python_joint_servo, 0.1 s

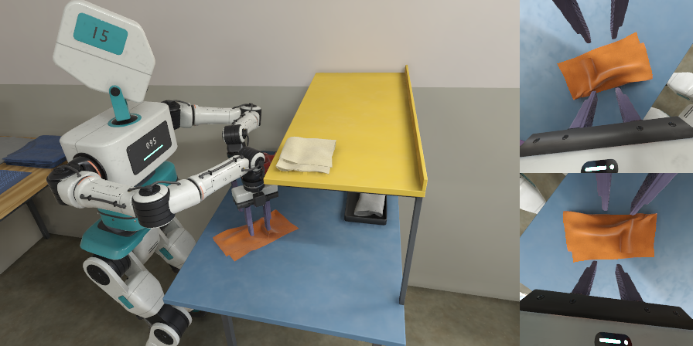R joints 93 10 -93 78 95 -87 -65, 486 4 82, -1 4 -100, 73 68 2, 45. L joints 75 38 -73 120 78 -96 31, 400 107 82, 11 -10 -99, -74 -68 -2, 44. Torso joints 290. Base. Camera 887 -815 841, -36 77 -52, 92 37 -9
right.servo_j([1.620, 0.178, -1.621, 1.368, 1.652, -1.510, -1.130])
right.gripper.move(0.045)
left.servo_j([1.309, 0.668, -1.267, 2.102, 1.365, -1.671, 0.547])
left.gripper.move(0.044)
torso.move(0.290)
base.move(0.000, 0.000, 0.000)

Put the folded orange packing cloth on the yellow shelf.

right.servo_j([1.610, 0.136, -1.621, 1.302, 1.649, -1.522, -1.254])
left.servo_j([1.296, 0.646, -1.272, 2.115, 1.345, -1.679, 0.683])
